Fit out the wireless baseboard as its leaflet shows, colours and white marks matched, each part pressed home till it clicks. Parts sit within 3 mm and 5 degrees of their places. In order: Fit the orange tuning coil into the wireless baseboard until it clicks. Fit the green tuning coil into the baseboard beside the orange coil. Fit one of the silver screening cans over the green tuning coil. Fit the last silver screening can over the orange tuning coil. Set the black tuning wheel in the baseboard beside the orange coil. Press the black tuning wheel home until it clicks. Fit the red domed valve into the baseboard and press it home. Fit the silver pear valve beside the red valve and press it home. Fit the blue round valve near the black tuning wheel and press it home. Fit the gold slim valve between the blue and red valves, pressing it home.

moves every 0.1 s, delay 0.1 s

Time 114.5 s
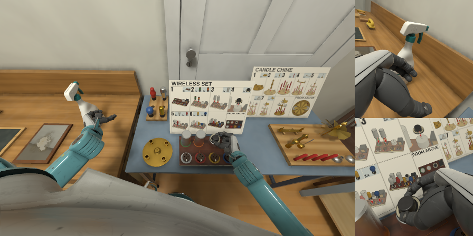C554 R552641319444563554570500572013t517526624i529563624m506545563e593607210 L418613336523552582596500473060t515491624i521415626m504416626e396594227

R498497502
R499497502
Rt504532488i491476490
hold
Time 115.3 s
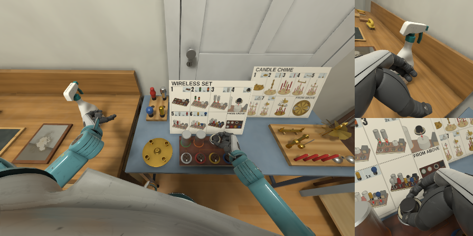C554 R551640319444564553570501572013t513526624i526563625m506545563e593607210 L418613336523553582596500473060t515491624i521415626m504416626e396594227

R499506501
R499510501
R499514501
R498517501
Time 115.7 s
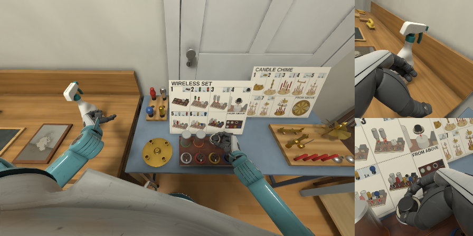C554 R552641319444563554570500572014t517525624i529563625m506545563e592607210 L418613336523552582596500473060t515491624i521415626m504416626e396594227

R498518501t502533487i491476489
hold
R498513502
R498505502
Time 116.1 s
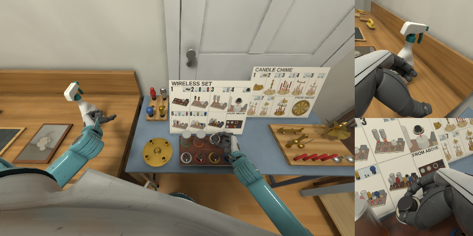C554 R552641320444562555569499572014t518526624i529563624m506545563e592607210 L418613336523552582596500473060t515491624i521415626m504416626e396594228

R498499502
R498497502
R499497502
hold
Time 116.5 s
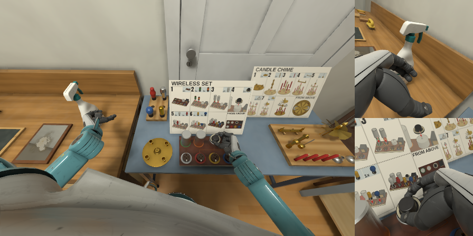C554 R551640319444564553570501572013t515526624i528563625m506545563e592607210 L418613336523553582596500473060t515491624i521415626m504416626e396594227

R499498502
hold
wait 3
R499497502t506532488
hold
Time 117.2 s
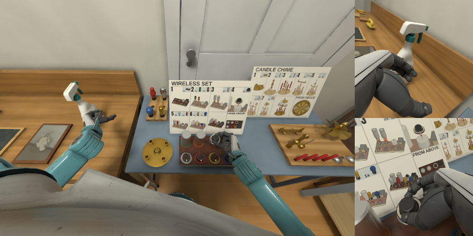C554 R551640319444564553570501572013t514526624i528563625m506545563e592607210 L418613336523553582596500473060t515491624i521415626m504416626e396594227

R499496502
hold
R500500500500500500500
R500500501501500500500
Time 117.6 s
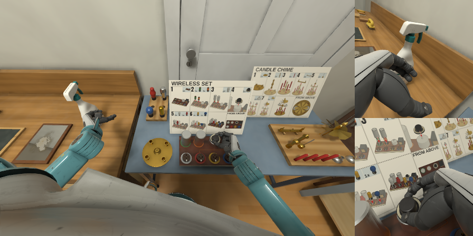C554 R551640319444564553570501572013t514526624i528563625m506545563e592607210 L418613336523553582596500473060t515491624i521415626m504416626e396594227

hold
Rt507532487i492475488
hold
hold
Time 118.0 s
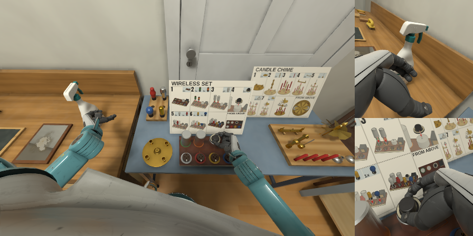C554 R551639319444563553570501572014t514526624i521565625m506545563e592607210 L418613336523553582596500473060t515491624i521415626m504416626e396594227

R502503499501500498500t505527491i502477491
R502504498501499498500t500511498i503491498
Rt497501500i503500501
R501502498500500499500t497500499i502502500
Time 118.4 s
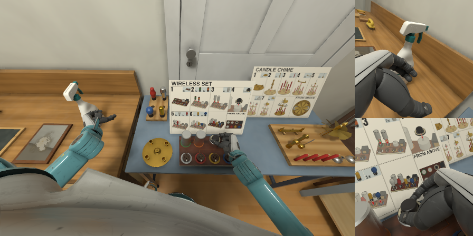C554 R551640319445563554569499572016t517524625i518565624m506545563e592607210 L418613336523553582596500473060t515491624i521415626m504416626e396594227

Rt497499499i501502500
Rt498498499i501502500
Rt497494500i500505501m500500501
R500501500t498490500i499511501m500499505
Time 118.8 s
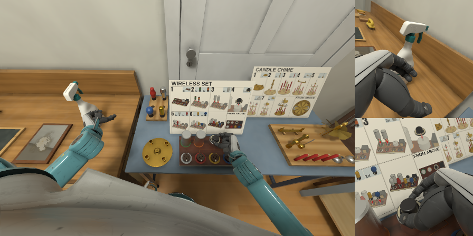C554 R551640319445564554569498572018t516523624i519568625m506545563e592607209 L418613336523553582596500473060t515491624i521415626m504416626e396594227

Rt498490500i498513500m500500506
Ri497507500m500500506
R500498500t499498501i497500500m500500505
R500494500t500502501i498496500m500499505
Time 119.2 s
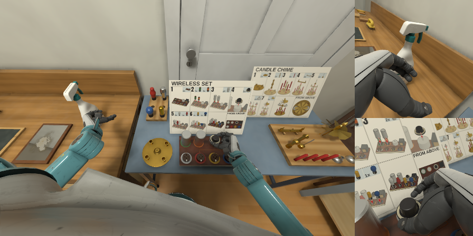C554 R551640319445564554569498572034t515514624i517580625m506545570e592607209 L418613336523553582596500473060t515491624i521415626m504416626e396594227

R500491500499500499500t500504501m500499504
R500490501496500496500t501503500
R499491501493500494500
R499491501493500493500
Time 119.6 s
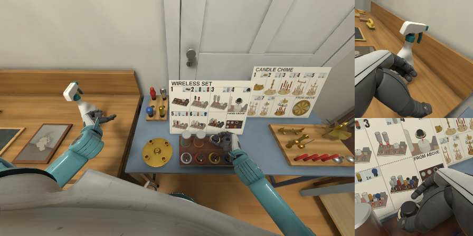C554 R551637319448568552569498572028t515517625i515576625m506544574e593607212 L418613336523553582596500473060t515491624i521415626m504416626e396594227

R499491501493500493500t500505500i500495500
R499491501493500493500
R499493500494500494500t500505500i500495500
Rt500505500i500495500
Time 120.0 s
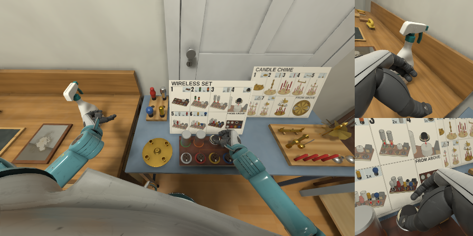C554 R551634319455577545569499572022t515521625i515572625m506544574e593606217 L418613336523553582596500473060t515491624i521415626m504416626e396594227

R500501500t500505500i500495500
R500505500t500505500i500495500
R500505500t500505500i500495500
R500503500t500505500i500495500
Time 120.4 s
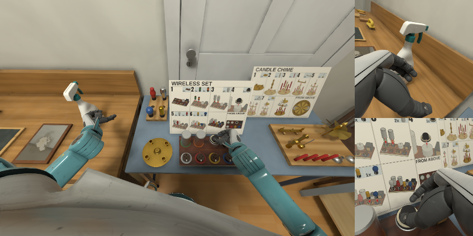C554 R551634319456579543569499572014t515526625i515567626m506544574e593607218 L418613336523553582596500473060t515491624i521415626m504416626e396594227

Rt500505500i500495500
Rt500505500i500494500
Rt500505500i501494500
Rt500506500i501494500
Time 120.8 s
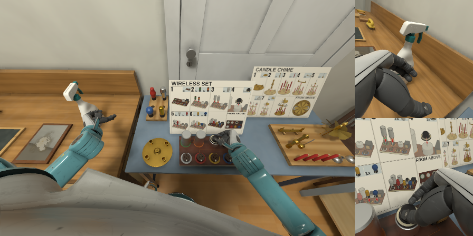C554 R551635319456579543569499572005t516532625i516560626m506544574e593607217 L418613336523553582596500473060t515491624i521415626m504416626e396594227

Rt499502499i500498499
Rt500507497i501493497m500500499
R500501501m500500497
R500502502
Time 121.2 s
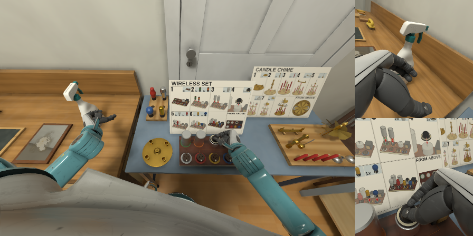C554 R551635319456579543569499572000t516535624i517554624m506544574e593607218 L418613336523553582596500473060t515491624i521415626m504416626e396594227

Rm500500497
R501502502t500505499
hold
R500500500500500500500
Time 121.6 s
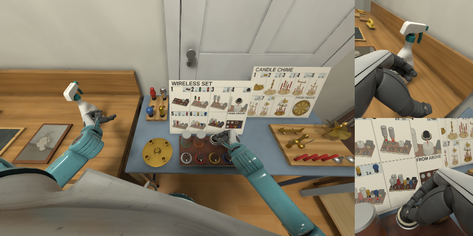C554 R551635319456579543569499572000t516535624i517552623m506544571e593607218 L418613336523553582596500473060t515491624i521415626m504416626e396594227

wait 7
R501501501
hold
hold
hold
hold
hold
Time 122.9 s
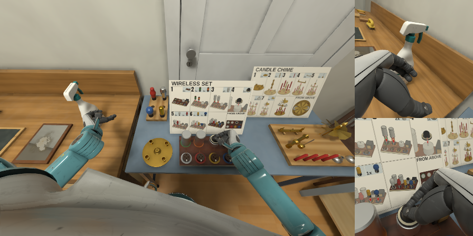C554 R551635319456579543569499572000t516537624i517552623m506544570e593607218 L418613336523553582596500473060t515491624i521415626m504416626e396594227

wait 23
R501501502
R502503503
R503505504499501500500
R503506504
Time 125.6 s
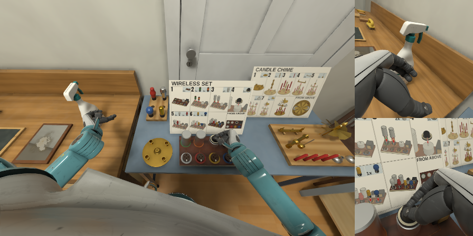C554 R551635319455578543569499572000t517536624i517552623m506544570e593607218 L418613336523552582596500473060t515491624i521415626m504416626e396594227

R502506503
R502507502
R502508502
R502509502
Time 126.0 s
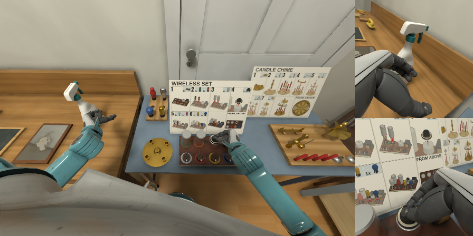C554 R551635320455578543569500572000t519534624i517552623m506544570e593607219 L418613336523552582596500473060t515491624i521415626m504416626e396594227

R502509501
R502510501
R501511501
hold
